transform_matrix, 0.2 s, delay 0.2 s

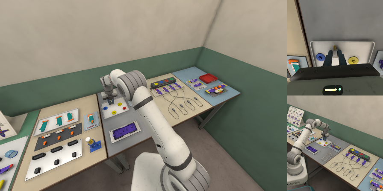R 507 494 822, -5 8 -100, 59 -80 -10, 19. Base. Camera 5 159 1442, 71 8 -70, 11 -99 0
matrix: 0.804 0.592 -0.053 0.507 0.595 -0.800 0.081 0.494 0.006 -0.097 -0.995 0.822; gripper: 0.019
base: 0.000 0.000 0.000

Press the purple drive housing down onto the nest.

matrix: 0.804 0.592 -0.054 0.507 0.595 -0.800 0.083 0.495 0.006 -0.099 -0.995 0.837; gripper: 0.000
base: 0.000 0.000 0.001
